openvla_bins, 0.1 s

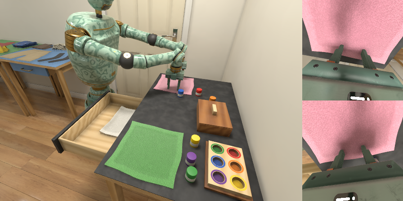R 147 -85 977, -3 83 56, 95 19 -23, 52. L 200 -184 1123, -1 82 57, -95 -18 24, 55. Base. Camera 1298, 1 -83 -56

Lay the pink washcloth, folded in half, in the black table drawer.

128 129 129 128 128 128 122 128 129 129 128 128 128 127 128 128 128
